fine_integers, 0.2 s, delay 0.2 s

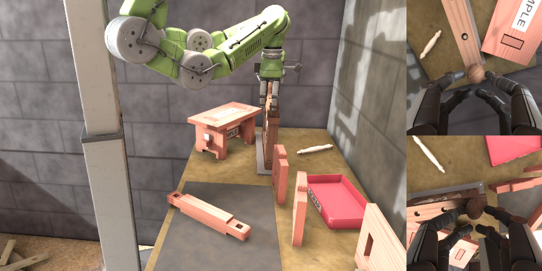R 407 -97 236, 0 0 -100, -50 -87 0, 36, tips 19 -26 147, 18 26 147, -18 9 142, -18 -10 142. L 537 156 235, 0 0 -100, -76 65 0, 34, tips 18 26 147, 18 -24 147, -18 -10 142, -18 10 142. Base. Camera -31 -977 534, 22 90 -39, 97 -25 -2
40673,-9736,23562,30323,-8090,-42,3550,1882,-2558,14691,1842,2592,14682,-1842,908,14165,-1842,-1014,14219,53746,15587,23521,13058,-28537,-50,3427,1790,2617,14676,1842,-2410,14651,-1842,-955,14215,-1842,968,14215,0,0,0

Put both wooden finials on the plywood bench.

42004,-8924,23571,23595,-20780,3,3377,1882,-2458,14691,1842,2492,14682,-1842,2367,14651,-1842,-2359,14605,54296,14152,23449,-994,-31359,-65,3432,1791,2523,14634,1842,-2504,14683,-1842,-2177,14517,-1842,2190,14515,1,0,1
